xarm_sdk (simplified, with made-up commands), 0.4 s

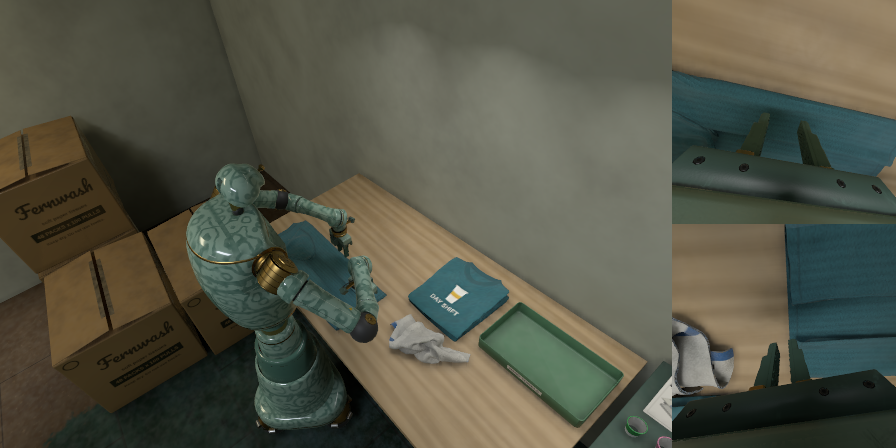R 345 -207 85, -1 0 -100, -23 97 0, 14. L 424 83 82, -1 0 -100, 6 -100 0, 40. Base. Camera -117 -1099 1428, 31 68 -67, 84 -52 -14
right.set_servo_cartesian([344.7, -206.5, 84.6, 179.8, -0.3, -166.5])
right.set_gripper_position(109)
left.set_servo_cartesian([424.0, 82.9, 81.7, -179.8, 0.4, 3.5])
left.set_gripper_position(311)
base.move(0.0, 0.0, 0.0)

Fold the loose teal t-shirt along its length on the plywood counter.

right.set_servo_cartesian([343.9, -207.5, 84.7, 179.7, -0.2, -166.5])
left.set_servo_cartesian([422.8, 81.6, 82.7, -179.6, 0.2, 3.5])
base.move(-30.6, -37.1, 0.0)
